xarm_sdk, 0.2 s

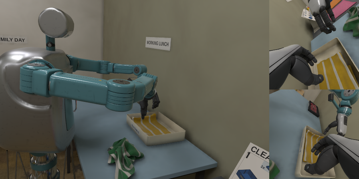R 495 -4 169, 0 -1 -100, 22 98 -1, 41, tips 15 19 125, 21 75 125, 4 75 125. L 570 155 166, 7 5 -100, -55 84 0, 41, tips 15 -19 124, 21 -75 125, 4 -74 125. Base. Camera 276 -994 551, 16 96 -24, 99 -15 5
right.set_servo_cartesian([494.7, -4.5, 169.4, -179.6, -0.1, 167.2])
right.set_gripper_position(366)
right.move_thumb(14.9, 18.7, 124.6)
right.move_index(21.2, 74.7, 125.0)
right.move_middle(4.2, 75.3, 125.2)
left.set_servo_cartesian([569.6, 154.5, 166.2, -180.0, 4.8, -146.7])
left.set_gripper_position(360)
left.move_thumb(14.9, -19.0, 124.1)
left.move_index(21.1, -74.9, 125.1)
left.move_middle(4.3, -74.5, 125.0)
base.move(0.0, 0.0, 0.0)

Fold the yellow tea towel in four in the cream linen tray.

right.set_servo_cartesian([506.8, 41.2, 157.8, -179.9, 0.9, 170.2])
right.set_gripper_position(362)
right.move_thumb(14.8, 18.7, 124.6)
right.move_index(21.2, 74.5, 125.0)
right.move_middle(4.2, 75.0, 125.2)
left.set_servo_cartesian([608.0, 137.1, 154.6, -179.8, 6.2, -148.9])
left.set_gripper_position(358)
left.move_thumb(15.1, -18.9, 124.1)
left.move_index(21.1, -74.5, 125.1)
left.move_middle(4.2, -75.1, 125.0)
base.move(0.0, 0.1, 0.0)
